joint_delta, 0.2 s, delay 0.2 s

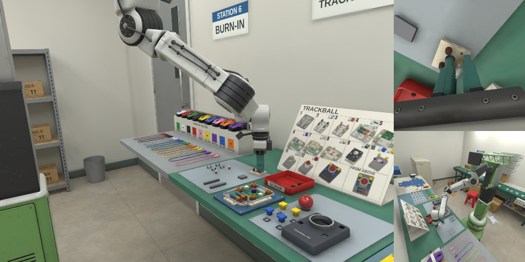R joints 61 58 -116 100 52 -74 96, 772 -63 24, 0 0 -100, 70 71 1, 16. Torso joints 578. Base. Camera 15 -918 440, 47 86 -22, 87 -49 -5

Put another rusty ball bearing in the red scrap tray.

R521487527538489451639500 T501 B500500500
